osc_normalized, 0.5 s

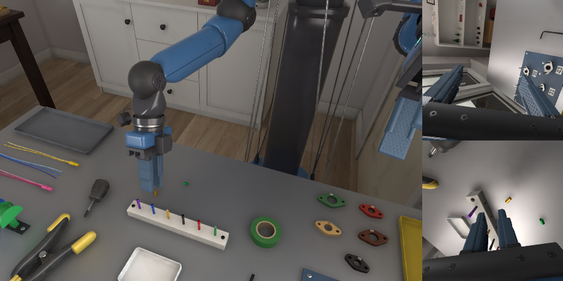R 471 -336 56, 43 8 -90, -87 31 -39, 20. L 584 33 358, 77 -28 -58, -56 14 -81, 94. Camera 854 -123 557, -73 -15 -67, -21 98 0

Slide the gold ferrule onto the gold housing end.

[-0.046, -0.011, -0.004, 0.438, -0.047, -0.356, 0.57, 0.000, 0.000, 0.000, 0.000, 0.000, 0.000, -1.00]
